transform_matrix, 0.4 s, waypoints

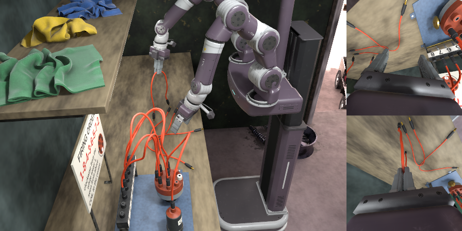R 498 -167 1113, 18 8 -98, -78 62 -9, 6. L 407 222 1050, 39 -15 -91, 60 79 12, 80. Base. Camera 432 1232 1831, 0 -81 -58, -100 4 -6
right matrix: -0.603 -0.778 0.175 0.498 -0.778 0.622 0.085 -0.167 -0.175 -0.085 -0.981 1.113; gripper: 0.006
left matrix: -0.704 0.596 0.386 0.407 0.589 0.794 -0.150 0.222 -0.396 0.122 -0.910 1.050; gripper: 0.080
base: 0.000 0.000 0.000

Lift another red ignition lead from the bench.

right matrix: -0.274 -0.937 0.217 0.470 -0.945 0.305 0.121 -0.142 -0.179 -0.172 -0.969 1.141; gripper: 0.000
left matrix: -0.699 0.647 0.306 0.390 0.598 0.762 -0.248 0.228 -0.393 0.009 -0.919 1.069
